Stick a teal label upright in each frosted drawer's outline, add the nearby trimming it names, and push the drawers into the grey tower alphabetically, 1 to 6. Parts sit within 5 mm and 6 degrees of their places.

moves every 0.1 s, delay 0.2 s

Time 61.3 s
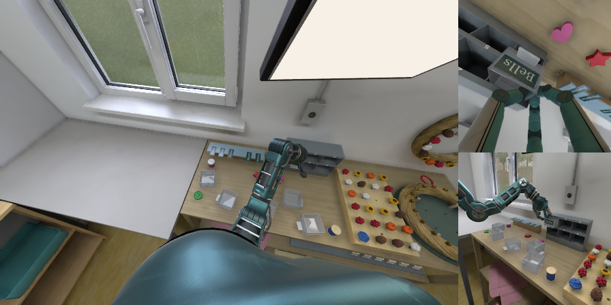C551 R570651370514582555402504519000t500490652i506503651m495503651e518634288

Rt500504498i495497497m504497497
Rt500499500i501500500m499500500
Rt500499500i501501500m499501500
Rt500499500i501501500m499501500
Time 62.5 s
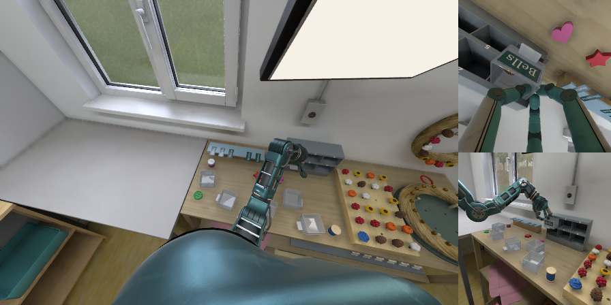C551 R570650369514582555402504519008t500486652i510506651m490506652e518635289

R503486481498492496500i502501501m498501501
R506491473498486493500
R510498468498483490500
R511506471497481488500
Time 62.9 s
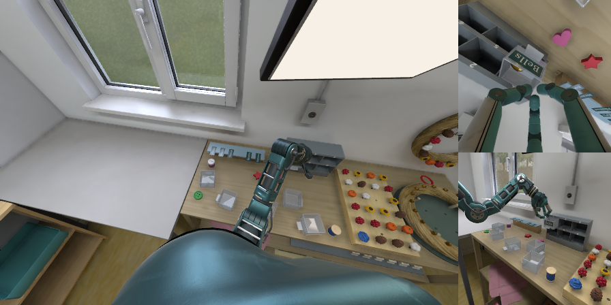C551 R571645362513583555401510508011t500486652i512507652m488507652e519636284

R510516481497481489500
R510523491497483491500
R508523497498489493500
R506518500499494496500
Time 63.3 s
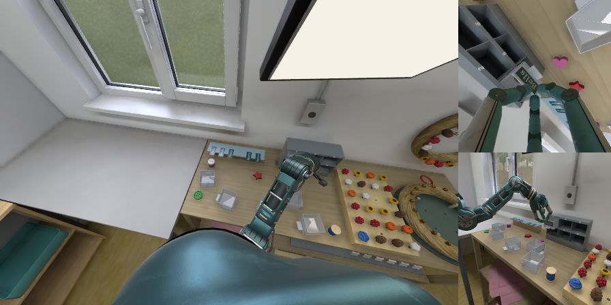C551 R576651354511583555405525481011t500486652i512507652m488507652e518641274

R502509500
hold
R500500500
hold
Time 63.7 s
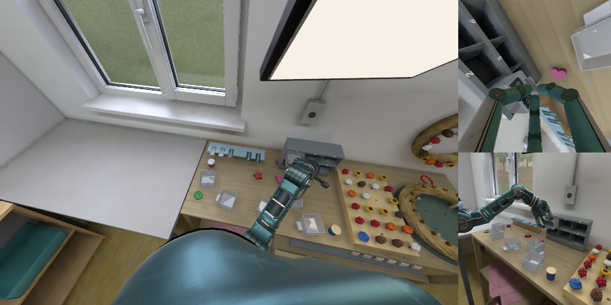C551 R577655353511583555407528475012t500486652i512507652m488507652e517642272

R500500502
R501499506
R502498511
R503498514
R503499516
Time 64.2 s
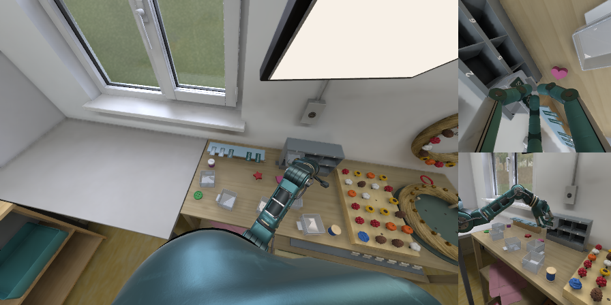C551 R577655355511583555407528476012t500486652i512507652m488507652e518641273

R503499516
R503499516501500500500
R503499514
R503499513
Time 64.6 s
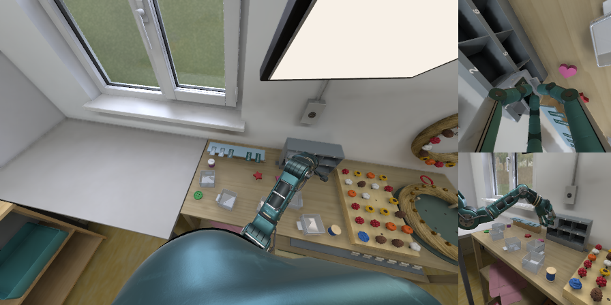C551 R579655362511583555407528476011t500486652i512507652m488507652e520639278

R502499512
R502500510
R502501508
R502500506
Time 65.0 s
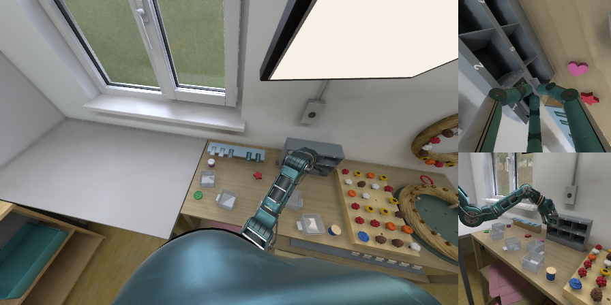C551 R580655367511583555407528476011t500486652i512507652m488507652e522637282

R501500505
hold
R500499502
Rt500499501
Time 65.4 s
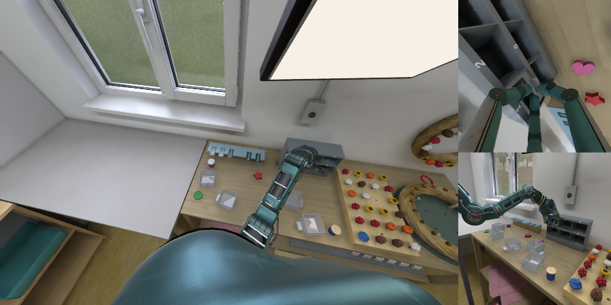C551 R580655369511583555407528476011t500487652i512507652m488507652e522636283

hold
Rt500498501
R499499499t500494501i503502500m495503500
R498498491t500488501i507504500m490506500
R498498481499500502500t500487500m492505500
R500501473494499509500t500494499m496502500
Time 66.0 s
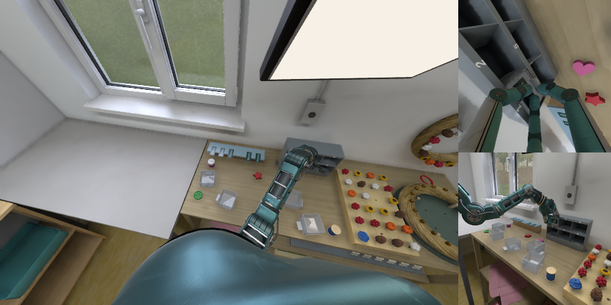C551 R580654369511583555407528476015t500484653i513508652m486508652e522637282

R502505470490497515500t500500499
R505509470487496521500t500503500
R506512473485496525500
R507511475484496525500
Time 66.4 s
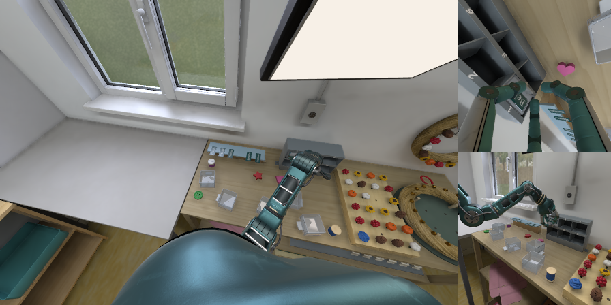C551 R580656358497588547405511472029t500476652i519511652m480511652e528635281

R506511477485495523500
R505510479487496520500
R505510481489497517500
R504512483492498514500
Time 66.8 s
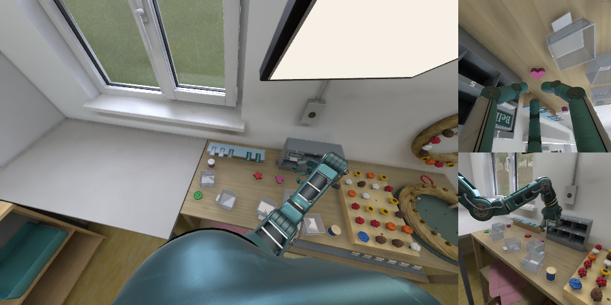C551 R581661346462589526410471467028t500478652i519511652m480511652e542625285

R503513484494498509500
R502514489497499504500
R501512495499500501500
R500507498
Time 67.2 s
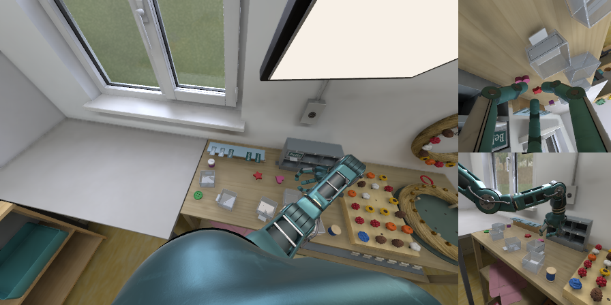C551 R583666339446583514418452469028t500478652i519511652m481511652e547620285

hold
hold
R497507501500499500500
R494515501499498499500
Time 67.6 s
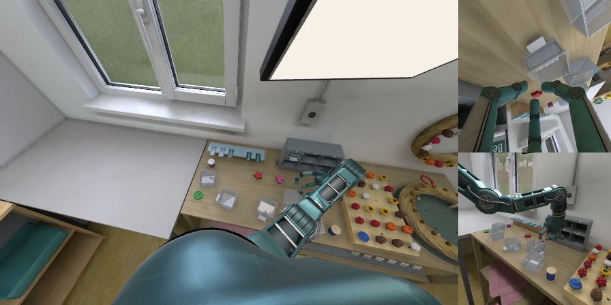C551 R583668338446583514418452469028t500478652i519511652m481511652e548620285

R492519501
R492519502
R493516502
R495512501
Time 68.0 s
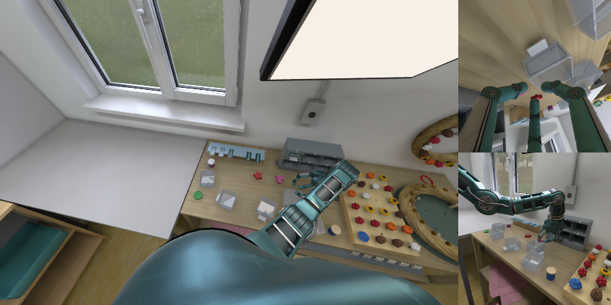C551 R581673338446583513418452468028t500478652i519511652m481511652e546622285

R498506500
hold
R500500500
hold
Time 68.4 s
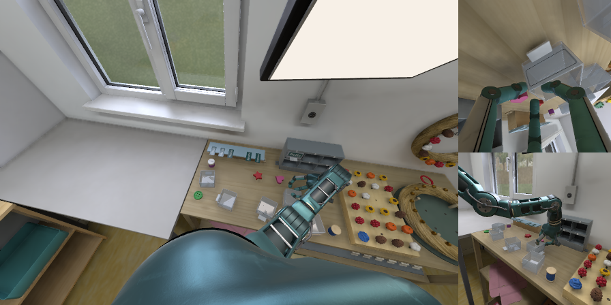C551 R579679339446583513418452468028t500478652i519511652m481511652e544623284

Rt500503500i498499500m502499500
Rt500505500i496498500m504498500
Rt500505500
Rt500505500i496497500m504498500
Rt500505500i496497500m504498500
Rt500505500i496497500m504498500
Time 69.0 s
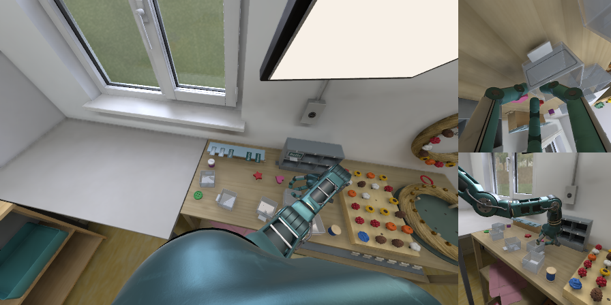C551 R579679339446583513418452468020t500482652i516509653m484509652e544623284

Rt500505500i495497500m504498500
Rt500505500i495497500m504498500
Rt500505500i495497500m504498500
Rt500505500i499500499m504498500
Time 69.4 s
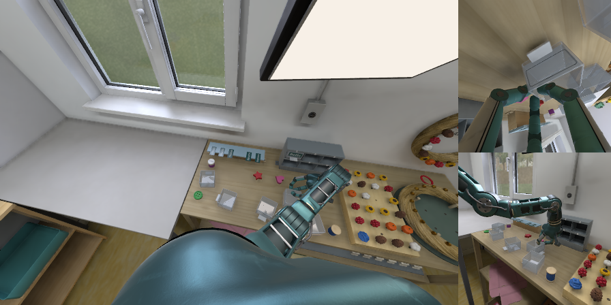C551 R579679339446583513418452468008t500489653i511506653m488507652e544623284

Rt500506500i500500499m504498500
Rt500505499m505497500
Rt500502499m505497500
Rt500506497i493496497m505497497
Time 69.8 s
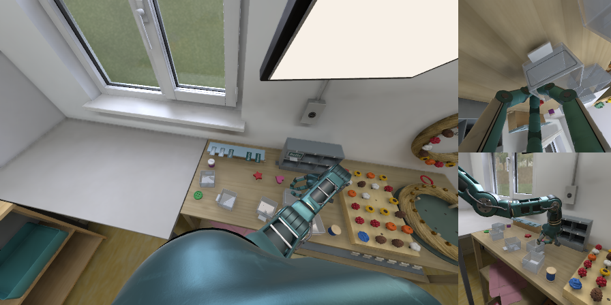C551 R579679339446583513418452468004t500493654i512507653m492505653e544623284

Rt500513493i484491491m514492490
Rt500520488i476486484m521488483
R500498500t500521487i475486482m523487482
R500490500
R502482501500502500500
R505479503500511500500
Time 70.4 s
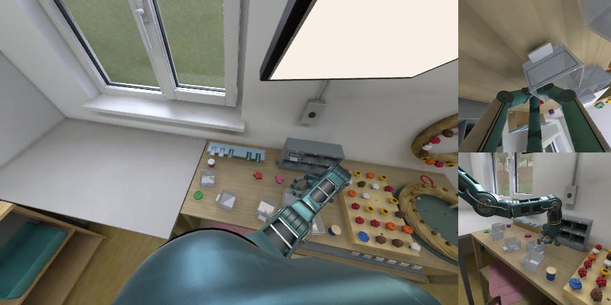C551 R579678339446583513418452468000t500494653i509505652m494503652e544623284

R507480505500522501500
R509485507500530501500
R511489509500534500500
R512493510500536500500
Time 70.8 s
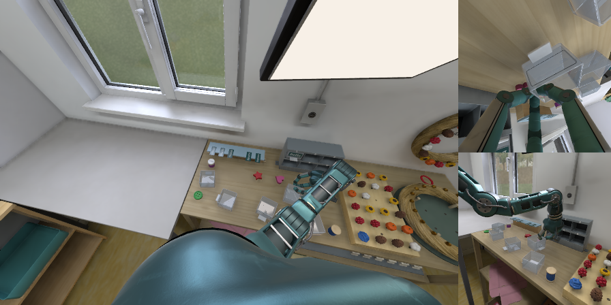C551 R581670341450583524413452487000t500494653i509505652m494503652e543624284

R512496511500537500500
R512498512500537501500
R513499513500537500500
R512502511500535500500
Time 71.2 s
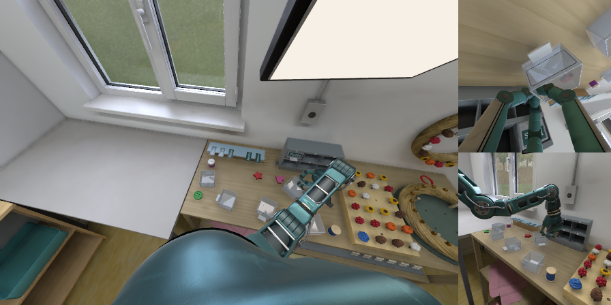C551 R586667345466583544417452527000t500494653i509505652m494503652e541626283

R510504510500532500500
R509506509500529501500
R508506509500525500500
R507510509500520500500
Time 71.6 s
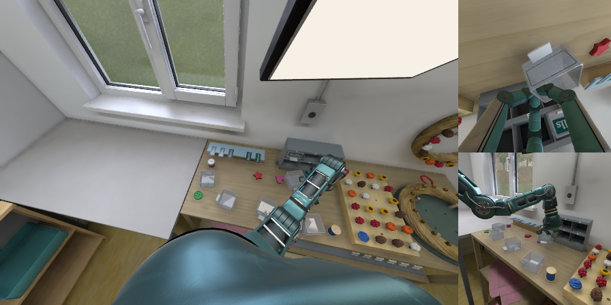C551 R593669351495583556444451567000t500494653i509505652m494503652e538626286

R507512510500514500500
R505512509500508500500
R503511507
R501506504
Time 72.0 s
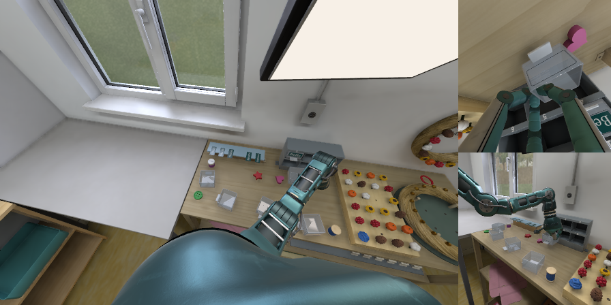C551 R596673355510583555464451580000t500494653i509505652m494503652e539624290

hold
hold
hold
R501503503499498502500
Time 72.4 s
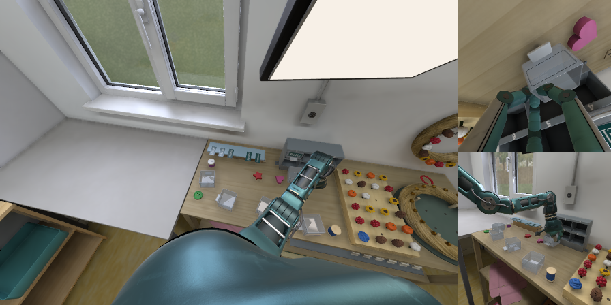C551 R597675356511583555465451580000t500494653i509505652m494503652e539623291

R502507505499497504500
R502507507499497504500
R502507506499497504500
R501504506
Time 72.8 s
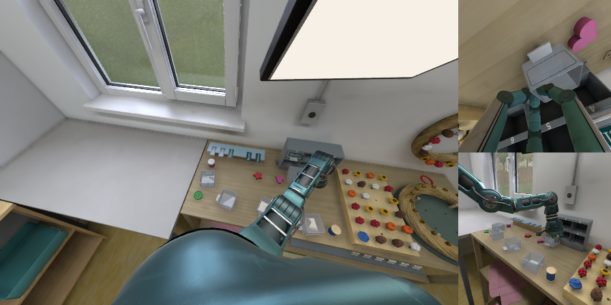C551 R597677358506584554464451580000t500494653i509505652m494503652e542619293

R501502504
hold
hold
Rt500516491i481489488m517490488
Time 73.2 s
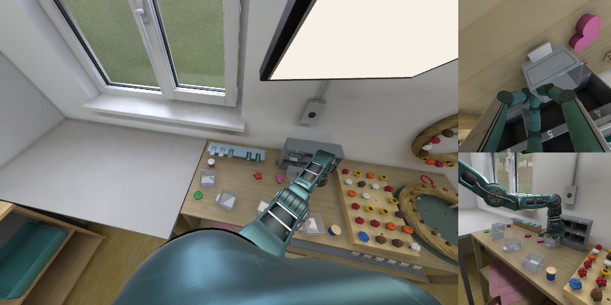C551 R597679360503584554464451579000t500494653i509505652m494503652e544615295

Rt500505497i493496496m506496496
Rt500499500i501500500m499500500
Rt500499500
Rt500498500i501501500m499501500
R499501501t500498499i501501499m498501499
Rt500493499i504502499m496503499
Rt500491499i505503499m495503500
